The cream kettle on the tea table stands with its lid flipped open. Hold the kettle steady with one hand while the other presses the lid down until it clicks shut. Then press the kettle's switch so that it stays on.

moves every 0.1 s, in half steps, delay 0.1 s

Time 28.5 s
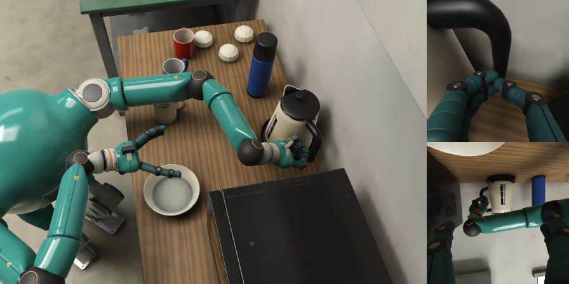C559 R473737387590527534465499594126t500425646i512574647m488574646e413720292 L576758395578555529535500406000t500502644i512492647m488496646e495736444

L526500509501492498500
L515500505t500499500i500504499m500503499
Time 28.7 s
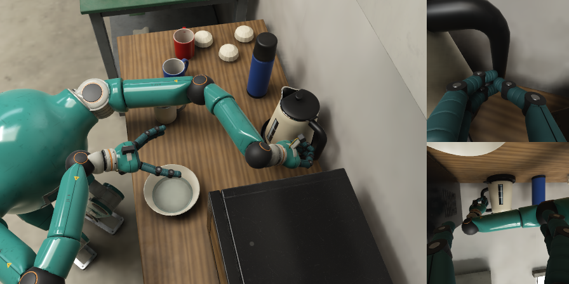C559 R473737387590527534465499594126t500425646i512574647m488574646e413720292 L579758396577555533540500408000t500502644i512492647m488496647e495736440

hold
Lm500502499
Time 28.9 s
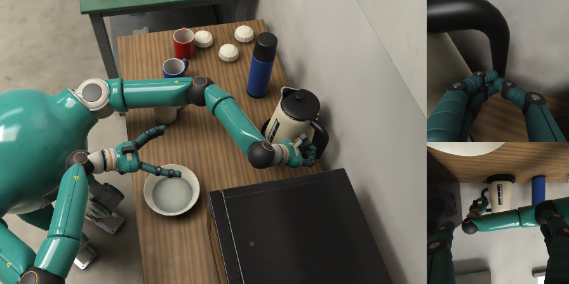C559 R473737387590527534465499594126t500425646i512574647m488574646e413720292 L580758396577555534541500409000t500502645i512492647m488495647e495736439

Lt500499499
L502500501500500500500i500504498
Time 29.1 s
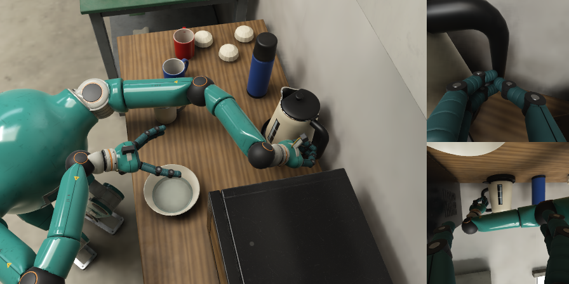C559 R473737387590527534465499594126t500425646i512574647m488574646e413720292 L580758396577554534540500409000t500503645i512491647m488495647e495736439

hold
hold
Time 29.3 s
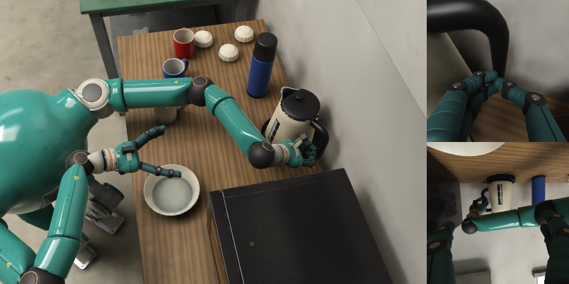C559 R473737387590527534465499594126t500425646i512574647m488574646e413720292 L580758396576554534541500409000t500503645i512492647m488495647e495736439

hold
hold
